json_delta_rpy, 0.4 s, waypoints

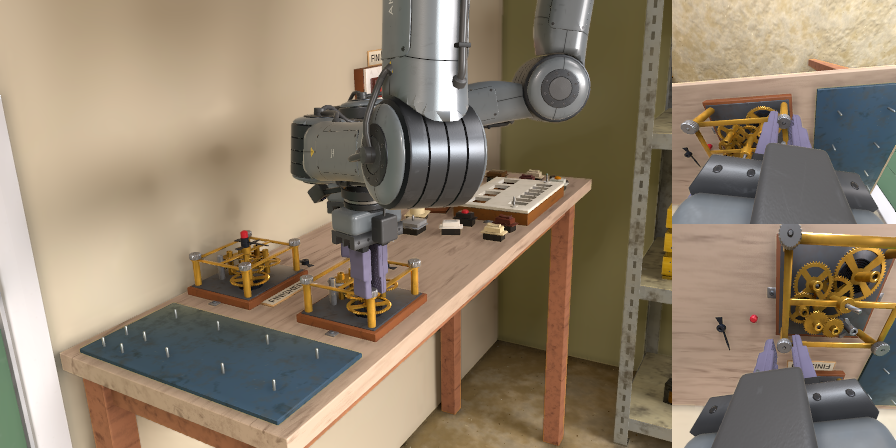R 349 -67 73, 0 0 -100, -23 97 0, 24. L 231 69 74, 0 0 -100, 26 97 0, 19. Base. Camera -260 836 455, 55 -78 -30, -82 -56 -6

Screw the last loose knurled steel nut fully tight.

{"right": {"position": {"x": -0.1, "y": 0.0, "z": 0.0}, "rotation": {"roll": 0.0, "pitch": 0.0, "yaw": 6.5}, "grip": 0.36}, "left": {"position": {"x": -0.5, "y": -0.2, "z": -1.4}, "rotation": {"roll": 0.0, "pitch": 0.1, "yaw": 7.0}, "grip": 0.36}}
